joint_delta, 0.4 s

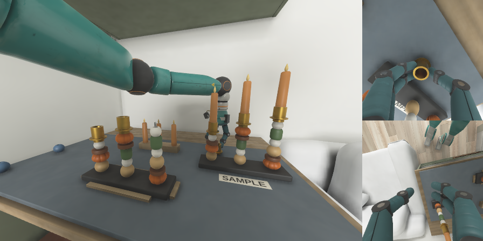R joints 127 57 -78 110 -63 91 150, 391 -70 294, 1 -1 -100, -36 93 -1, 34, tips 0 -26 146, 12 25 147, -12 25 147. L joints 81 53 -58 63 -100 88 13, 607 297 49, 0 -1 -100, 97 -23 0, 21, tips 0 19 145, 12 -20 146, -12 -19 146. Torso joints 448. Base. Head 46 11. Camera 170 67 245, 68 70 -19, 72 -70 0

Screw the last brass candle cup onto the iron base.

R500500500500500500500499t500501500i500500500m500500500 L544528514524523557518485t500487495i500513496m500510497
